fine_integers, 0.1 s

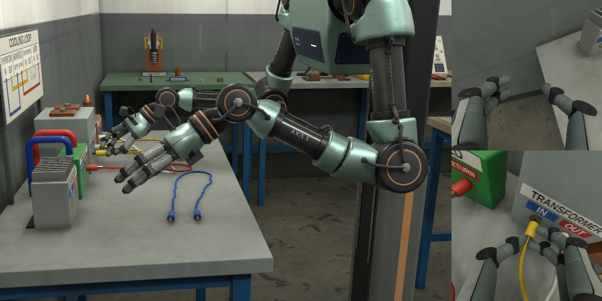R 618 -346 57, 76 9 -65, 38 -86 33, 7, tips 0 -8 144, 12 23 147, -12 8 142. L 523 297 179, 81 10 -57, -15 -92 -37, 49, tips 0 34 145, 12 -33 146, -12 -32 146. Base. Camera 474 1185 487, -13 -95 -27, -99 13 1
61841,-34649,5728,26268,7605,12439,660,0,-840,14412,1151,2262,14664,-1152,799,14250,52269,29679,17900,-25278,4430,-12797,4921,0,3383,14499,1151,-3256,14647,-1152,-3238,14644,0,0,0

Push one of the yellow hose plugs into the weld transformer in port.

63190,-34606,5924,26233,7594,12489,0,0,554,13757,1151,2267,14659,-1152,-1292,13089,52269,29674,17895,-25281,4432,-12793,4912,0,3403,14486,1151,-3265,14641,-1152,-3215,14643,7,10,1
